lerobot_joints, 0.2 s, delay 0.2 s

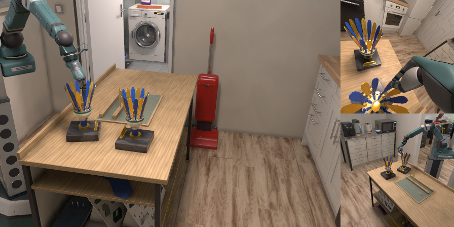R joints 81 37 83 35 27, 189 -620 289, 24 21 -95, -21 -94 -26, 0, tips 16 38 124, 17 51 125, 6 45 62. Torso joints 730. Base. Camera -400 -1989 882, 57 69 -45, 78 -62 3
{"j1.pos": 80.8, "j2.pos": 37.3, "j3.pos": 83.3, "j4.pos": 35.4, "j5.pos": 26.8, "grip.pos": 0, "thumb_x.pos": 15.6, "thumb_y.pos": 38.5, "thumb_z.pos": 124.4, "index_x.pos": 16.8, "index_y.pos": 50.9, "index_z.pos": 125.4, "middle_x.pos": 6.1, "middle_y.pos": 45.1, "middle_z.pos": 62.4, "t1.pos": 730.3, "forward.pos": 0.0, "left.pos": 0.0, "turn_left.pos": 0.0}

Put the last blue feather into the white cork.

{"j1.pos": 81.0, "j2.pos": 38.4, "j3.pos": 83.5, "j4.pos": 34.1, "j5.pos": 26.7, "grip.pos": 0, "thumb_x.pos": 17.4, "thumb_y.pos": 47.7, "thumb_z.pos": 121.6, "index_x.pos": 17.4, "index_y.pos": 46.8, "index_z.pos": 124.1, "middle_x.pos": 6.1, "middle_y.pos": 45.1, "middle_z.pos": 62.3, "t1.pos": 730.3, "forward.pos": 0.0, "left.pos": 0.0, "turn_left.pos": 0.0}
